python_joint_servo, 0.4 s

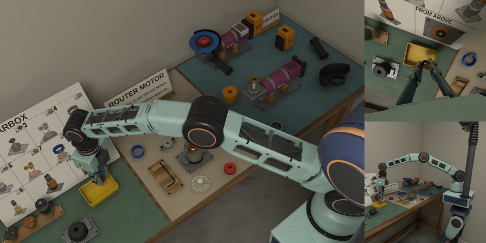R joints -36 61 4 50 -4 65 7, 575 425 74, 6 5 -100, 54 -84 -1, 21. Torso joints 429. Base. Camera -111 485 1118, 53 -30 -80, -59 -80 -10
arm.servo_j([-0.630, 1.063, 0.073, 0.878, -0.066, 1.127, 0.114])
arm.gripper.move(0.021)
torso.move(0.429)
base.move(0.000, 0.000, 0.000)

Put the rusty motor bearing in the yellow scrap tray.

arm.servo_j([-0.662, 1.124, 0.048, 0.791, -0.054, 1.125, 0.231])
arm.gripper.move(0.000)
